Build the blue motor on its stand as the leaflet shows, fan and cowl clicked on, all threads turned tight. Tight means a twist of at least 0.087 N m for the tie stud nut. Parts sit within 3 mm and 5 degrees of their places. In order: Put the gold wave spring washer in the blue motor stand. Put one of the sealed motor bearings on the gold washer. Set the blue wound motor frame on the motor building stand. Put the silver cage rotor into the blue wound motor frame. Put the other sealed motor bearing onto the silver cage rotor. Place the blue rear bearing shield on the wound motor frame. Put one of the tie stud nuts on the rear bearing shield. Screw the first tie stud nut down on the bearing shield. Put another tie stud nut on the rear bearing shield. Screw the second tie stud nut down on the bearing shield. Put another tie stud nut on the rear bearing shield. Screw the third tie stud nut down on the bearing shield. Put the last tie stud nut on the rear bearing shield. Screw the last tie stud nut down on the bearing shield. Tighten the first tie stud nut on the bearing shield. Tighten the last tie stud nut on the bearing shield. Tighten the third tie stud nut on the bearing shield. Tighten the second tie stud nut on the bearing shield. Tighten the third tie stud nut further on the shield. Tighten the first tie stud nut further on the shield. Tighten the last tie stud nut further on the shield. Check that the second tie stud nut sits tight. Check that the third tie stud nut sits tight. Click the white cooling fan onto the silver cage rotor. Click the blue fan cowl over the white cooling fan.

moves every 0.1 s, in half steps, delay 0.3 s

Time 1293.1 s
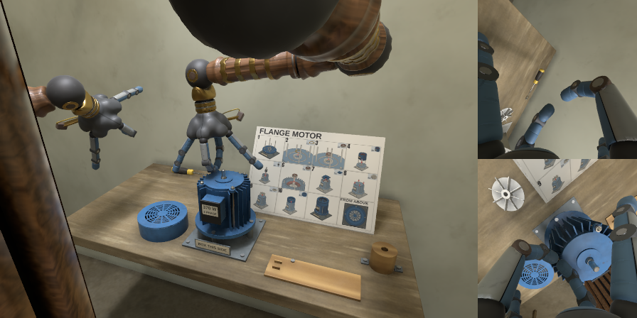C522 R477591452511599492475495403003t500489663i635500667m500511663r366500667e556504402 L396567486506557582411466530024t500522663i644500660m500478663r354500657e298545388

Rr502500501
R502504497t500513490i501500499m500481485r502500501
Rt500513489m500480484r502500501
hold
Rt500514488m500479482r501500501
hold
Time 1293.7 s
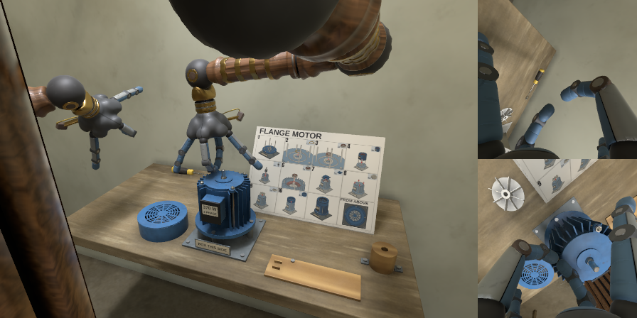C522 R477591452511599492475495403003t500489663i633500668m500511663r370500669e556504402 L396567486506557582411466530024t500522663i644500660m500478663r354500657e298545388

Rt500515487i503500498m500477481r502500502
hold
Rt500516486i502500498m499476479r502500502
hold
Rt500517485m499475478r502500501
Ri496500503m500474477r501500500
Rt500518485i493500504
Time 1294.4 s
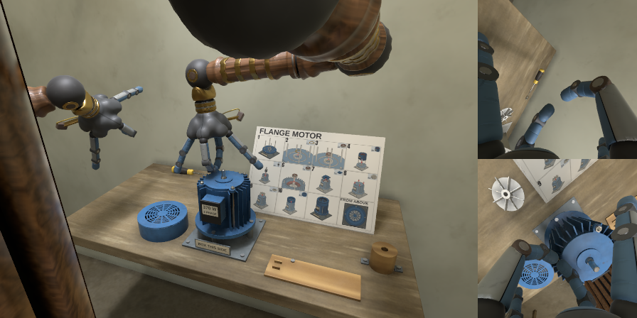C522 R477591452511599492475495403003t500489663i635500667m500511663r372500671e556504402 L396567486506557582411466530024t500522663i644500660m500478663r354500657e298545388

Rt500518484i494500504m500473476r502500501
Rm499472475
Rt500519483i495500502m499472474r503500502
hold
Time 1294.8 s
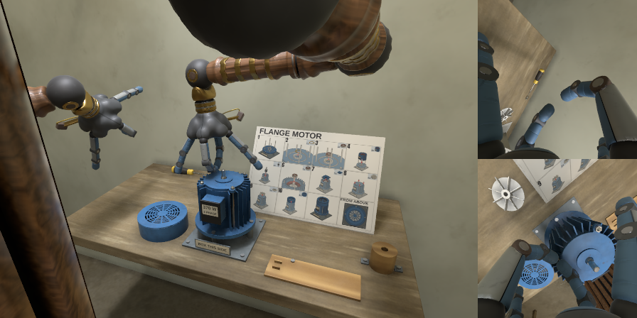C522 R477591452511599492475495403003t500489663i631500669m500512663r374500672e556504402 L396567486506557582411466530024t500522663i644500660m500478663r354500657e298545388

Rt500520482i496500502m500471472r502500501
Ri497500502m500470472r502500501
Rt500520481m499470471r502500501
Rt500521480m499469470r502500501
hold
Rt500522479i498500501m500468468r502500501
hold
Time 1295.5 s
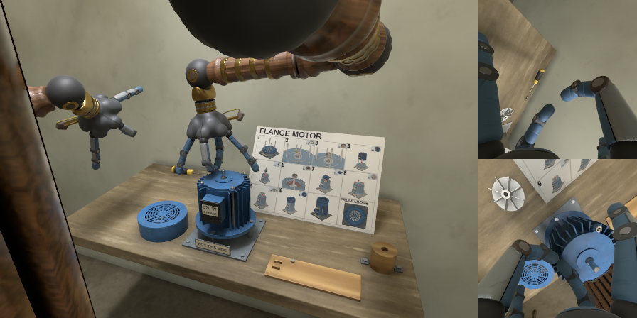C522 R477591452511599492475495403003t500489663i622500674m500512663r378500674e556504402 L396567486506557582411466530024t500522663i644500660m500478663r354500657e298545388

Ri497500501m499467467r502500501
Rt500523478m499466466r502500501
R502504497500502500500
R502506497501520496500t500524477i499500501m500466464r503500501
R502506497500538493500
R502506497500546493500t500524476i498500501m499465463e486508507
R502506497499548494500
R502506497499548494500
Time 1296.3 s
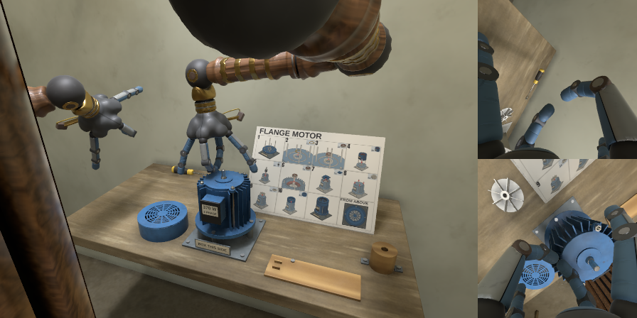C522 R477591452511599491469495405003t500489663i618500676m500512663r382500676e556504402 L396567486506557582411466530024t500522663i644500660m500478663r354500657e298545388

R502506497499550494500
R502506497499550494500e494508501
R503506495501546496500
R503506495501528496500
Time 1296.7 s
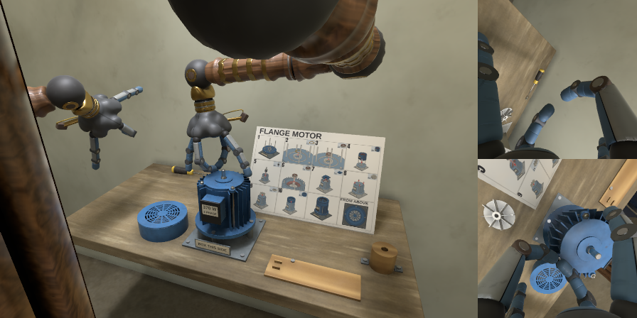C522 R477591452512598487439497421004t500489664i616500677m501512664r384500677e554506403 L396567486506557582411466530024t500522663i644500660m500478663r354500657e298545388

hold
hold
R504506493500502500500i499500500m494464462r501500500
R502498497500500500500
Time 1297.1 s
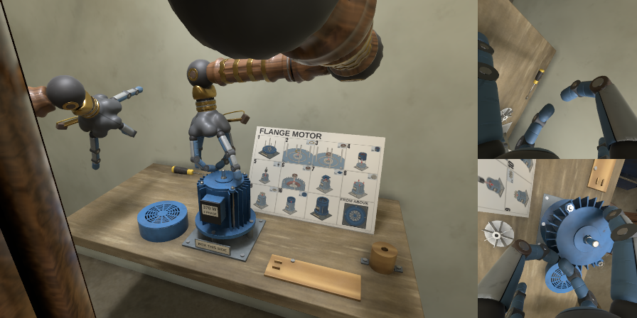C522 R477591452511598483418499442004t500489664i616500677m504512664r384500677e553507403 L396567486506557582411466530024t500522663i644500660m500478663r354500657e298545388

hold
hold
hold
R502498497500500500500
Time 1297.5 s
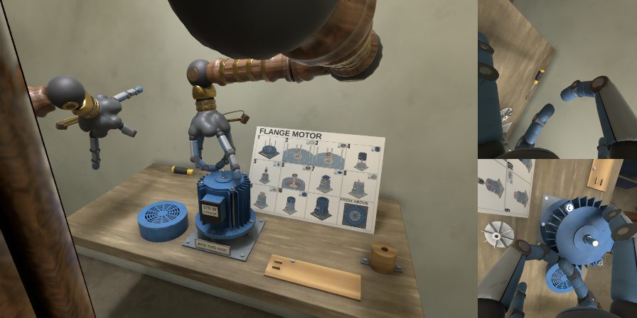C522 R477591452511598483418499442004t500489664i615500677m504512664r385500677e553507403 L396567486506557582411466530024t500522663i644500660m500478663r354500657e298545388

Rt501525475m493464462
hold
hold
Rt501524476m494465462
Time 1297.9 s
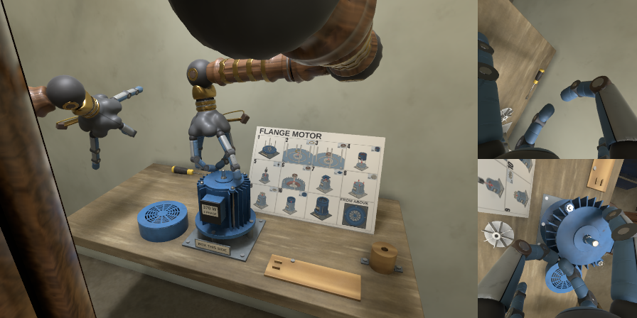C522 R477591452510598483419499442004t500489664i615500677m504512664r385500677e553507403 L396567486506557582411466530024t500522663i644500660m500478663r354500657e298545388

R501500496t500512490m496481485
R504504493500502500500t500499500m500499500
R504506493500504500500m500501500
Rt500498500m500502500
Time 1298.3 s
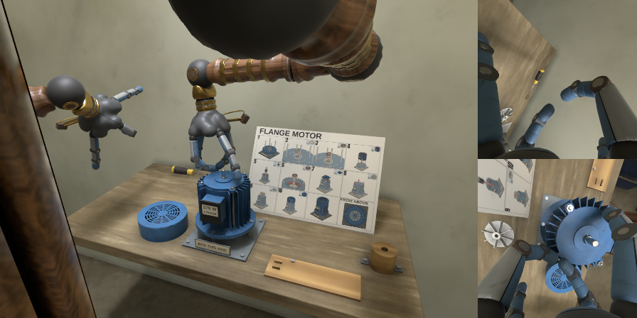C522 R477591452510598483419499442004t500489664i615500677m504512664r385500677e553507403 L396567486506557582411466530024t500522663i644500660m500478663r354500657e298545388

Rt500497500m501503500
Rt500496500i502500499m500504500r498500499
R501502496t500489501i514500493m498510500r486500493
Rt500489501i521500489m497511500r479500489
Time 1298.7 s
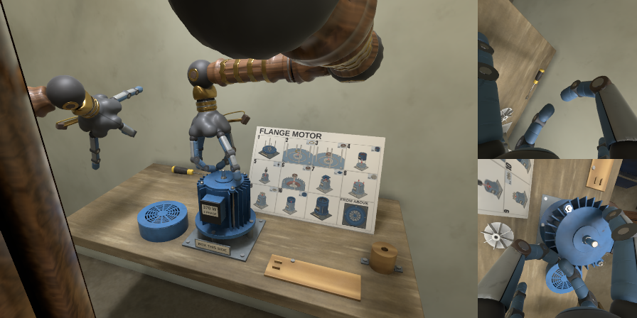C522 R477591452510598483418499443005t500488663i615500677m504513664r385500677e553507403 L396567486506557582411466530024t500522663i644500660m500478663r354500657e298545388

Rt500495500i517500490m496508500r483500490
Rt500500499i515500489m498501500r485500489
Rt500502499i512500491m499498500r489500491
R501496498r491500493
